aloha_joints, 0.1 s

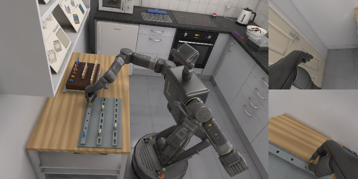R joints 101 35 -89 94 -126 72 -96, 630 -118 76, 15 18 -97, 96 -25 10, 0, tips 15 36 124, 16 54 125, 6 44 66, -9 40 59, -21 40 53. L joints 131 87 -72 120 86 -112 51, 343 433 258, 0 -1 -100, -91 -42 0, 96, tips 15 12 123, 21 -106 124, 4 -106 125, -13 -107 122, -28 -104 102. Torso joints 207. Base. Camera 726 831 999, -30 -71 -64, -95 28 12
[2.280, 1.512, -1.262, 2.086, 1.493, -1.955, 0.882, 1.00, 0.015, 0.012, 0.123, 0.021, -0.106, 0.124, 0.004, -0.106, 0.125, -0.013, -0.107, 0.122, -0.028, -0.104, 0.102, 1.763, 0.606, -1.560, 1.648, -2.207, 1.251, -1.682, 0.00, 0.015, 0.036, 0.124, 0.016, 0.054, 0.125, 0.006, 0.044, 0.066, -0.009, 0.040, 0.059, -0.021, 0.040, 0.053, 0.207, 0.000, 0.000, 0.000]

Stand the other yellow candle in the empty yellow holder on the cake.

[2.280, 1.512, -1.262, 2.087, 1.493, -1.955, 0.883, 1.00, 0.015, 0.012, 0.123, 0.021, -0.106, 0.124, 0.004, -0.106, 0.125, -0.013, -0.107, 0.122, -0.028, -0.104, 0.102, 1.800, 0.621, -1.537, 1.623, -2.156, 1.263, -1.741, 0.00, 0.016, 0.047, 0.121, 0.018, 0.044, 0.121, 0.006, 0.044, 0.064, -0.010, 0.040, 0.058, -0.021, 0.040, 0.052, 0.207, 0.000, 0.000, 0.000]
